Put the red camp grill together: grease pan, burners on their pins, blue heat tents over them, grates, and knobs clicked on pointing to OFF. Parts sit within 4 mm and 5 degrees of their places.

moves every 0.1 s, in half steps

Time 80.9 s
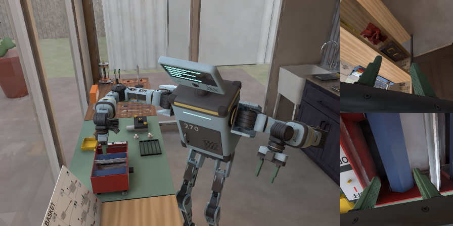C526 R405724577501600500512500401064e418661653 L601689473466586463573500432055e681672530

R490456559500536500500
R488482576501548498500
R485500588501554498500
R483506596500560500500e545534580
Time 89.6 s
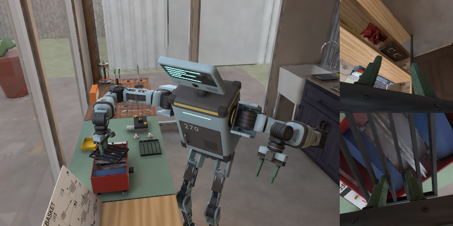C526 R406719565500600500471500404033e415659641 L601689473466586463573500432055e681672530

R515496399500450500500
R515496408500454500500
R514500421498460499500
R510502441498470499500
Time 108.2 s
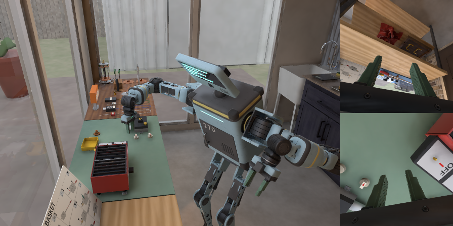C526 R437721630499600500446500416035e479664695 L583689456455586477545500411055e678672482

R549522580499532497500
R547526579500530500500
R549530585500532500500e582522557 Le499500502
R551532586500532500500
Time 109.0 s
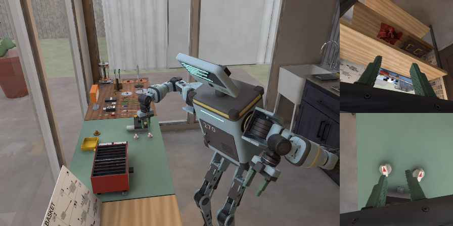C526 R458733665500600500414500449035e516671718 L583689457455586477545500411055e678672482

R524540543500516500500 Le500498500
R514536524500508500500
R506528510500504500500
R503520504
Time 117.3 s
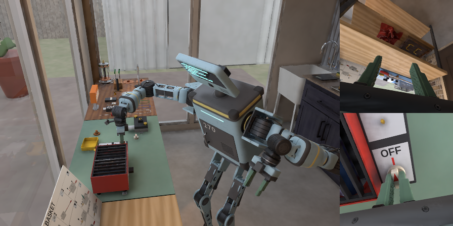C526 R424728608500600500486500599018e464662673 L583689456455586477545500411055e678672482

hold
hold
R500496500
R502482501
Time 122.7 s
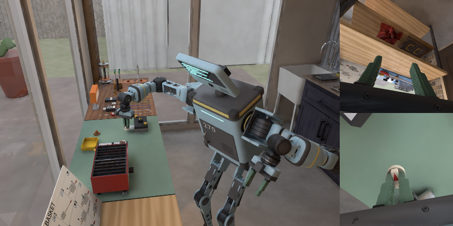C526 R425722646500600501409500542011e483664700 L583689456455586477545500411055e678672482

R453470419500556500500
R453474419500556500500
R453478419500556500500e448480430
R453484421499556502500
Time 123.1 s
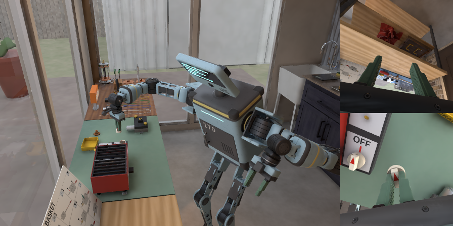C526 R414717628500600501435500576011e470661684 L583689456455586477545500411055e678672482

R450488417499558502500
R451498415500560500500
R455502420500554500500
R463504436499544502500
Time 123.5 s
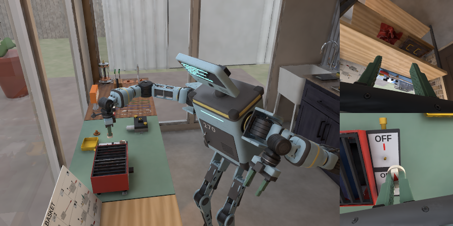C526 R405716612501600501469500595011e461659664 L583689456455586477545500411055e678672482

R474502456499532502500
R484502475500518500500
R493502487500508500500
R497502496
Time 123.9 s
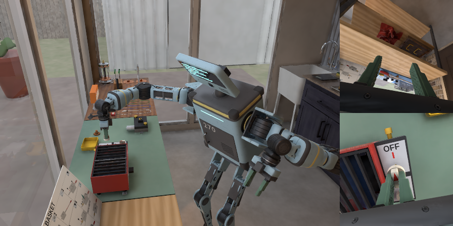C526 R401717605501600501485499599011e458659656 L583689456455586477545500411055e678672482

hold
hold
R500502500
R501510498500502500500
R501518498
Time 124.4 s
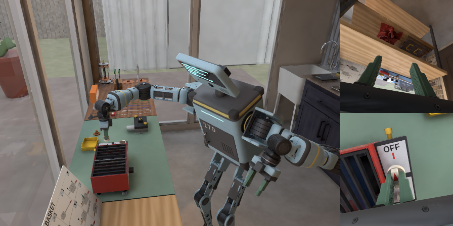C526 R401719605501600501486500599011e458660656 L583689456455586477545500411055e678672482

R503526499
R503528499
R502528501
R500524500
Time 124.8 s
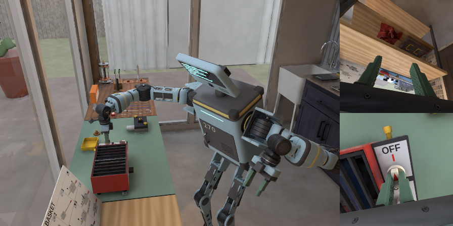C526 R401724605500600501486500599011e458662656 L583689456455586477545500411055e678672482

R500522500
R500522500e499500497
R500522500
R500522500500502500500
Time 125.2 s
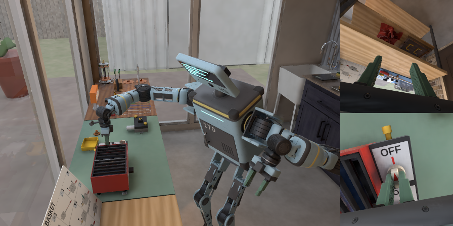C526 R401728605500600500486500599011e458663655 L583689456455586477545500411055e678672482

R502524501
R502530501
hold
R502530501
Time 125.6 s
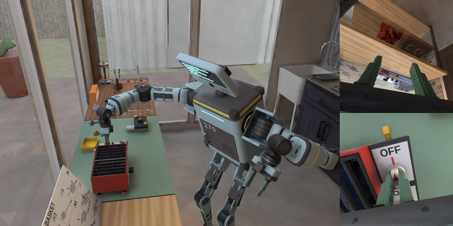C526 R401728605500600500487500599011e458663655 L584689457455586477545500411055e678672482

hold
hold
R502522501
R502514501
R502506501
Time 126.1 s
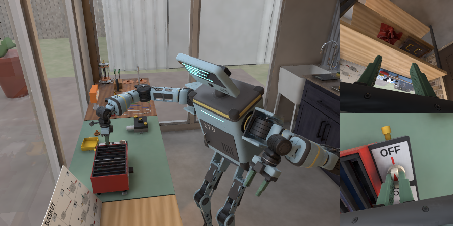C526 R401728605500600501487499599011e458663655 L584689456455586477545500411055e678672482

R502498501
hold
hold
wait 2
R502496501500498500515
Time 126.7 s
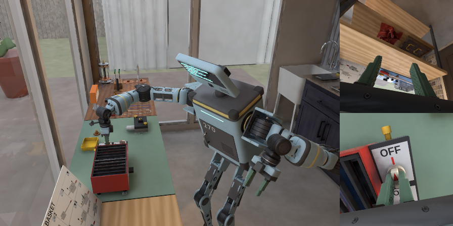C526 R401728605500600500487500599011e458663656 L583689456455586477545500411055e678672482

hold
R502498501500500500500
hold
R498494499
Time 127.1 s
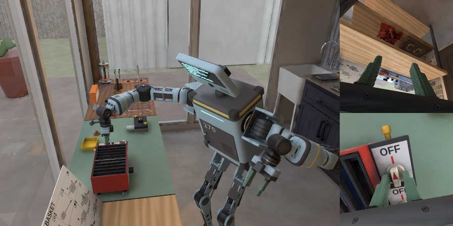C526 R402728605500600500486500599026e458663656 L583689457455586477545500411055e678672482

R498478499
R507456499
R521432503
R538418505
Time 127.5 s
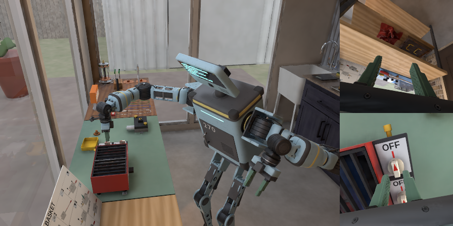C526 R403719605500600500486500599026e459659658 L583689456455586477545500411055e678672482

R557416509
R568420510
R572428510
R564444508
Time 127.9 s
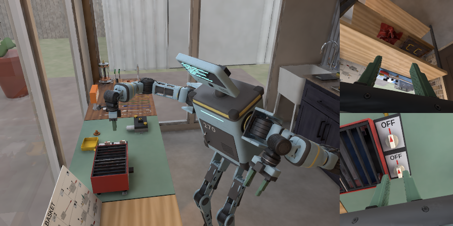C526 R417701607499600500486500599026e463654669 L583689456455586477545500411055e678672482

R544462506
R523480504
R509494500
R503500499
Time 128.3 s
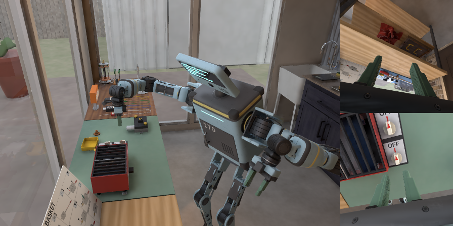C526 R424695608500600500486500599026e464653672 L583689456455586477545500411055e678672482

hold
hold
hold
hold
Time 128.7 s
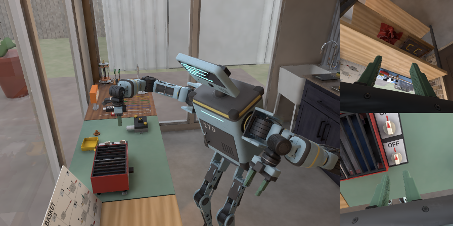C526 R424695608500600500486500599026e464653672 L583689456455586477545500411055e678672482

hold
hold
hold
hold
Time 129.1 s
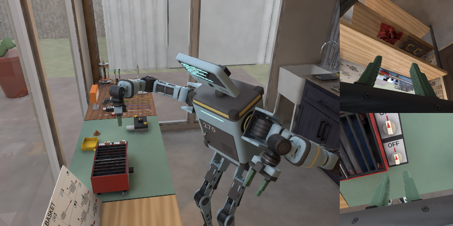C526 R424695608500600500486500599026e464653672 L583689456455586477545500411055e678672482

done
